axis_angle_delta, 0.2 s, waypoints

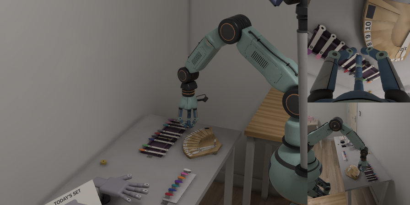R 503 -153 844, -2 4 -100, -30 95 4, 12, tips 0 -15 147, 12 7 147, -12 7 147. Base. Camera -230 1511 1753, 44 -80 -40, -88 -47 -3

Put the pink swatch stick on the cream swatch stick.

position: 4.2 -3.3 -0.3; rotation: 0.05 -0.02 -1.00 10.0; gripper: 1.3; thumb: 0.0 0.0 0.0; index: 0.0 0.0 0.0; middle: 0.0 0.0 0.0
base: 0.0 0.0 0.0
